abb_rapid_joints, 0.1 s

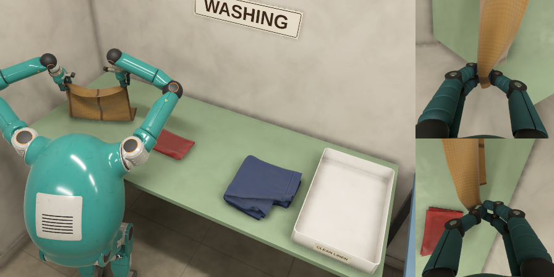R joints 142 59 -64 101 91 -103 73, 542 -90 270, 47 0 -89, 89 0 47, 0, tips 0 -4 145, 12 5 147, -12 0 147. L joints 142 84 -78 112 -86 88 -121, 550 226 218, 47 -1 -88, -88 1 -47, 0, tips 0 8 146, 12 -5 147, -12 -4 148. Torso joints 315. Base. Camera -1011 -591 1297, 75 4 -66, 8 -100 3
T_ROB_R: MoveAbsJ [141.5,59.3,-64.3,100.6,91.4,-103.2,72.6], vmax, fine, tool0;
T_ROB_R: g_MoveTo 0.0;
T_ROB_R: Set_thumb [0.0,-4.1,145.4];
T_ROB_R: Set_index [11.5,5.2,147.1];
T_ROB_R: Set_middle [-11.5,-0.1,146.7];
T_ROB_L: MoveAbsJ [141.7,84.5,-78.2,112.0,-85.7,88.0,-121.0], vmax, fine, tool0;
T_ROB_L: g_MoveTo 0.0;
T_ROB_L: Set_thumb [0.0,7.9,146.4];
T_ROB_L: Set_index [11.5,-4.8,147.3];
T_ROB_L: Set_middle [-11.5,-4.1,147.9];
Set_torso [315.4];
Set_base [0.0,0.0,0.0];

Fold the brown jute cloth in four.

T_ROB_R: MoveAbsJ [142.6,60.1,-68.0,100.9,98.9,-102.1,73.8], vmax, fine, tool0;
T_ROB_R: Set_thumb [0.0,11.2,137.3];
T_ROB_R: Set_index [11.5,-7.3,141.3];
T_ROB_R: Set_middle [-11.5,-11.5,141.1];
T_ROB_L: MoveAbsJ [140.8,84.1,-78.9,111.9,-80.5,90.3,-121.1], vmax, fine, tool0;
T_ROB_L: Set_thumb [0.0,-10.2,136.9];
T_ROB_L: Set_index [11.5,8.2,141.3];
T_ROB_L: Set_middle [-11.5,10.7,140.9];
Set_base [0.0,0.2,0.0];
